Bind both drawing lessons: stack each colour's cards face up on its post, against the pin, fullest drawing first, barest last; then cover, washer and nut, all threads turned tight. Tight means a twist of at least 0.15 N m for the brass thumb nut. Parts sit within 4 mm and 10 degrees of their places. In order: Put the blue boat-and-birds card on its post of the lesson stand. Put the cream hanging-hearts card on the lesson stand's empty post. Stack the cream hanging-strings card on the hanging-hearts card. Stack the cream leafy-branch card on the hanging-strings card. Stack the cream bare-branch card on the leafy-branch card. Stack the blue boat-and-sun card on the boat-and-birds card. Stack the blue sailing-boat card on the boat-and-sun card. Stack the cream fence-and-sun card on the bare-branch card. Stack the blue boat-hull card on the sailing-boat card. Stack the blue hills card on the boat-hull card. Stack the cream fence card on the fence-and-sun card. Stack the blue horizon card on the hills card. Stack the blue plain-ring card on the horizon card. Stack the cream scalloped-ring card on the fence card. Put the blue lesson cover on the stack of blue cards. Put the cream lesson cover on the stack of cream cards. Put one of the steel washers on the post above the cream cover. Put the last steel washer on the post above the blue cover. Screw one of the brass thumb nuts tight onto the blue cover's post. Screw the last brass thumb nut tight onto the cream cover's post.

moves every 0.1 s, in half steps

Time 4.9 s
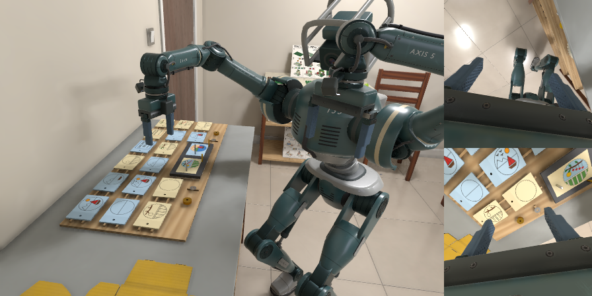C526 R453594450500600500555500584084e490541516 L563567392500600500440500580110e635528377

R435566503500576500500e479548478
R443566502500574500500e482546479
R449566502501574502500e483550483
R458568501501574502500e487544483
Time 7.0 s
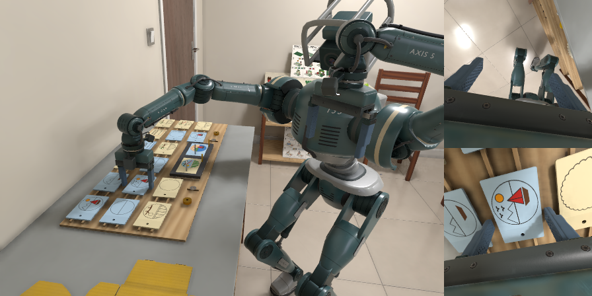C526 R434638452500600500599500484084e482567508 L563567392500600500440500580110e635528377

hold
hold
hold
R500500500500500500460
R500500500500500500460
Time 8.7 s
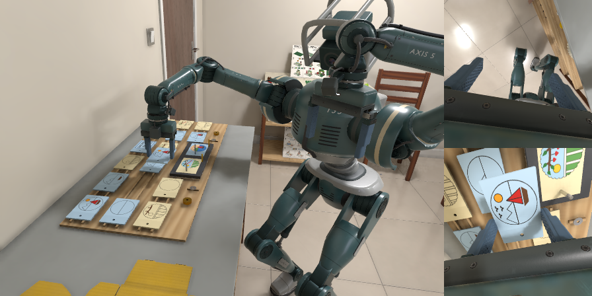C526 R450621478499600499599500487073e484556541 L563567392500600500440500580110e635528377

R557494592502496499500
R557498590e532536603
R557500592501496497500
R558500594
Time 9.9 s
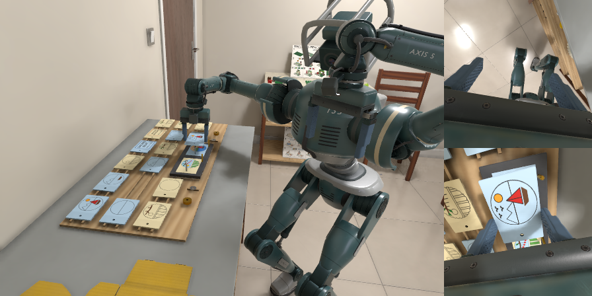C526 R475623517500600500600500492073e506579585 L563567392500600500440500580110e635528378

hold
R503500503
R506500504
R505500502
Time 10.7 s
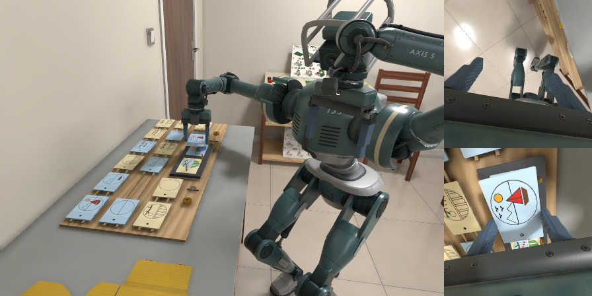C526 R476625517500600500600500492073e506580585 L563567392500600500440500580110e635528378

R500536500
R500540500
R500538500
R502528499500504500500
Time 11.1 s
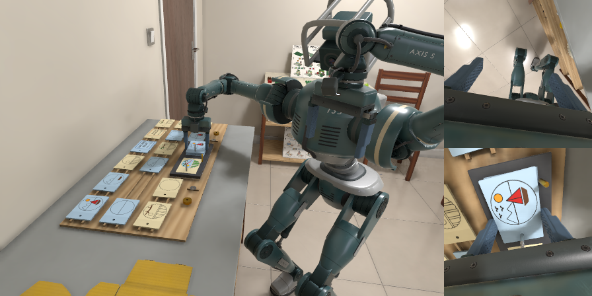C526 R476633518500600500600500491073e507581586 L563567392500600500440500580110e635528378

R502518499500508500500
R502508499500508500500
hold
hold
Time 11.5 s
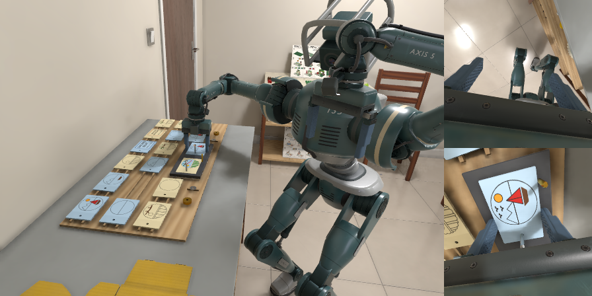C526 R476634517500600500599500487073e507581586 L563567392500600500440500580110e635528378

R500502500500500500511
hold
hold
hold
R500498500
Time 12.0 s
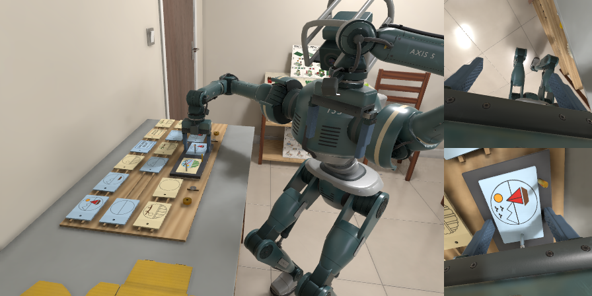C526 R476635517500600500599500487083e507581586 L563567392500600500440500580110e635528378

R501482502
R498460507
R488444530
R477442560
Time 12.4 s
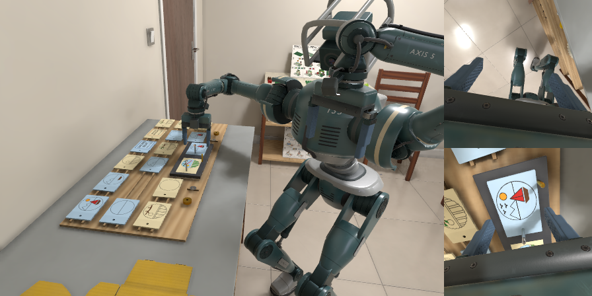C526 R475627520500600500599500487084e508582587 L563567391500600500440500580110e635528378

R471456583
R466476598500500500500
R463492603
R463500603500502500500e542516523
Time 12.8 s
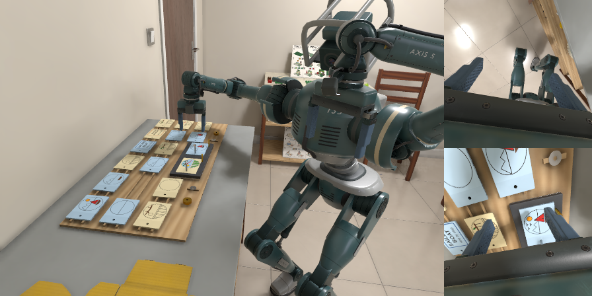C526 R469621540500600499599500487084e517589592 L563567392500600500440500580110e635528378

R461502604e537498520
R462504606e532486518
R461506604e527478516
R460508604503502501500e519482510
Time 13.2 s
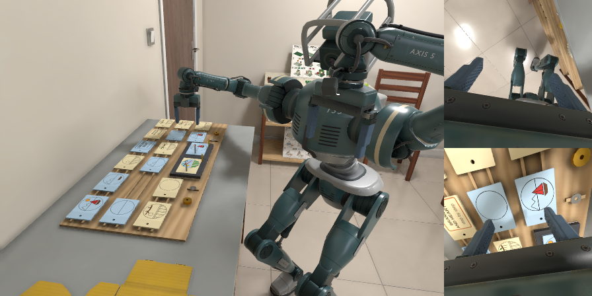C526 R461621563500600499599500486084e525587596 L563567392500600500440500580110e635528377

R460510604e508486505
R461514604e505494502
R465522596e497498499
R467528585501500502500e492498496
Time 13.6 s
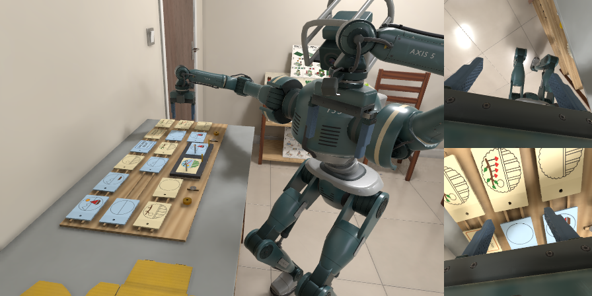C526 R453624584500600499599500485084e525585597 L563567392500600500440500580110e635528377

R476534558
R487532528
R495522508
hold
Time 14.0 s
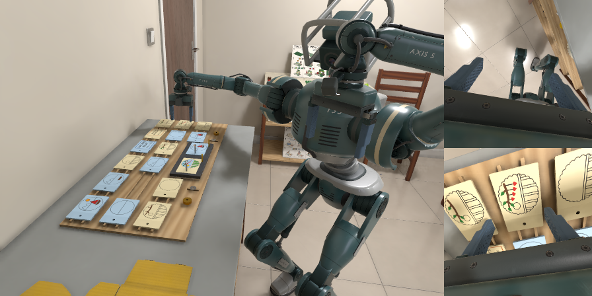C526 R450630593500600500599500485084e525585596 L563567392500600500440500580110e635528377

hold
hold
R505508502500502500500
R511516502500504500500
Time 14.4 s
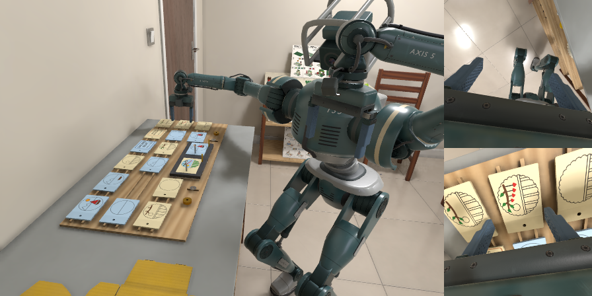C526 R451632593500600500599500484084e525585597 L563567392500600500440500580110e635528377

R511522502
R506526500
R502522499
R500516500
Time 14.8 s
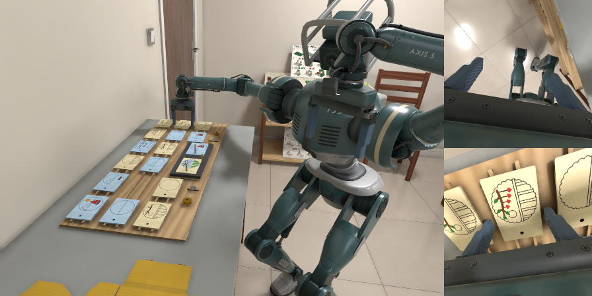C526 R452636593500600500599500484084e527585597 L563567392500600500440500580110e635528377

R500508500
hold
hold
R500500500500500500460
R500500500500500500460
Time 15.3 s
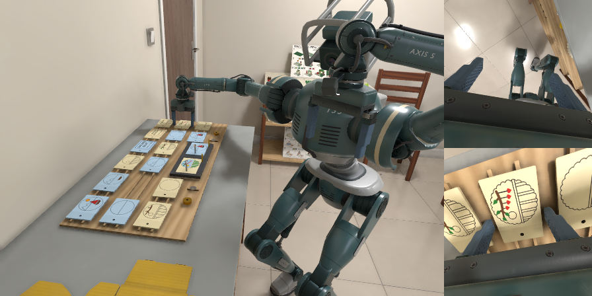C526 R452637593500600500599500484081e527585597 L563567392500600500440500580110e635528377

R500500500500500500460
R500500500500500500460
R500498500500500500490
R500482500500500500490
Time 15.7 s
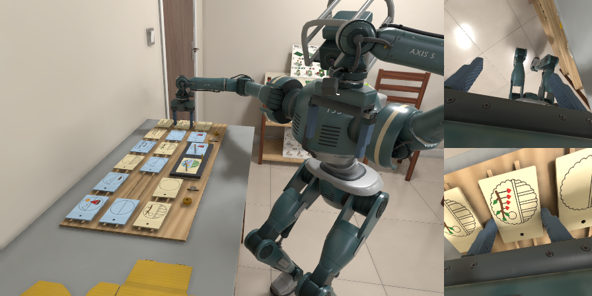C526 R452637593500600500599500483073e527585597 L563567392500600500440500580110e635528377

R502464495500500500490
R507452466
R513450436e495504498
R516458415500498500500e492506496
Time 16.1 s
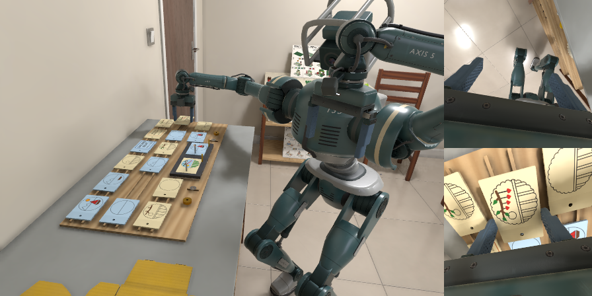C526 R454628586499600500599501483073e527585597 L563567392500600500440500580110e635528377

R518472404e490500495
R518482399499498498500e480494492
R520486397499496498500e477496489
R520490397
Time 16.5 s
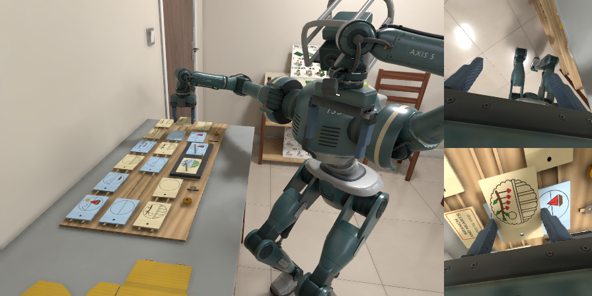C526 R457623565500600500599500485073e523585596 L563567392500600500440500580110e635528378

R520490397
R520496397499498498500
R519494395500496500500
R520496397
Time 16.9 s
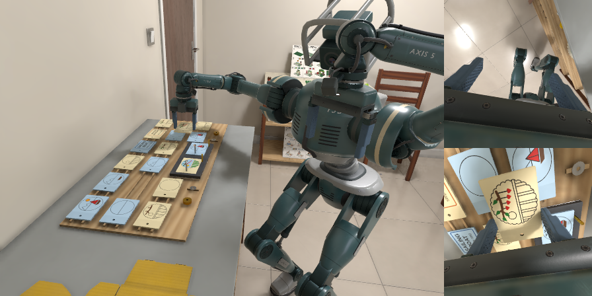C526 R461621542500600500599500487073e515582592 L563567392500600500440500580110e635528377

R520496397500498500500
R518498398499498498500
R518498398497496499500
R520500397
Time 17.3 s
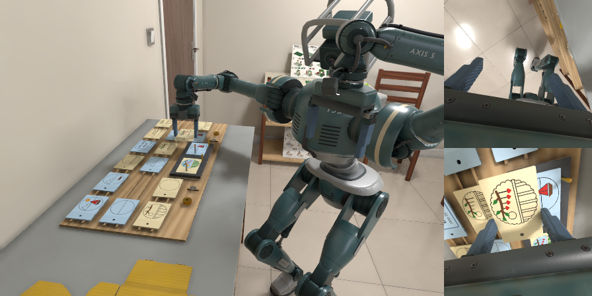C526 R465621519500600500599500489073e503578583 L563567392500600500440500580110e635528377

R520500397500498500500
R520500397500498500500
R518500398e450476427
R518500404500498500500
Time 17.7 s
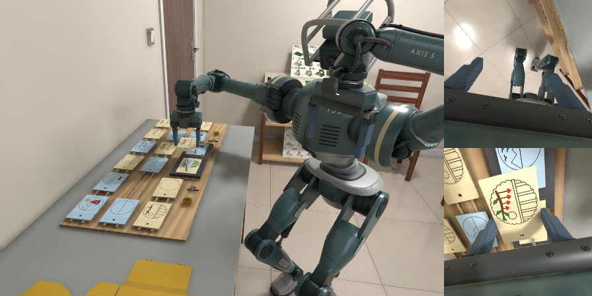C526 R469621497500600500600500490073e491574568 L563567392500600500440500580110e635528377

R514500416
R511506438
R506510464
R503508484
